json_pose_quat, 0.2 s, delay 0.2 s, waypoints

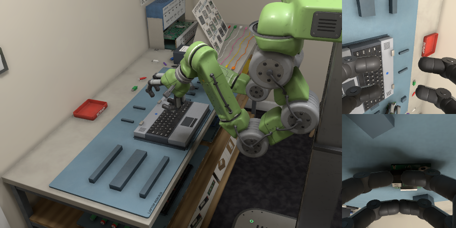R 604 -306 871, 52 -32 -79, 52 85 -1, 8, tips 18 -13 130, 18 10 130, -18 6 129, -18 -6 129. L 444 181 1109, 65 -12 -75, 75 -1 66, 38, tips 18 27 131, 18 -27 130, -18 -28 131, -18 27 131. Base. Camera -37 1088 1726, 36 -75 -55, -91 -40 -6
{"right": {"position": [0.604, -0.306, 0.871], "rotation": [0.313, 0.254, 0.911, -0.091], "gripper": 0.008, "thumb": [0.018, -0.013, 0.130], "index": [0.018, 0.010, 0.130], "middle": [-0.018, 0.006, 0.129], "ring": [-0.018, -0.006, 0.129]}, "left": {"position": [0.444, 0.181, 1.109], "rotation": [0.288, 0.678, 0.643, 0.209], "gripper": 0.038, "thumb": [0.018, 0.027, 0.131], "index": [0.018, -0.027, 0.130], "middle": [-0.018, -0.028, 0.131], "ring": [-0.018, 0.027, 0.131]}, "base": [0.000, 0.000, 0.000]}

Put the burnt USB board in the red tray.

{"right": {"position": [0.605, -0.307, 0.880], "rotation": [0.311, 0.252, 0.912, -0.090], "gripper": 0.000, "thumb": [0.018, -0.003, 0.125], "index": [0.018, -0.005, 0.121], "middle": [-0.018, -0.007, 0.121], "ring": [-0.018, 0.007, 0.121]}, "left": {"position": [0.444, 0.180, 1.110], "index": [0.018, -0.027, 0.131], "middle": [-0.018, -0.027, 0.131], "ring": [-0.018, 0.028, 0.131]}, "base": [0.001, 0.000, 0.001]}
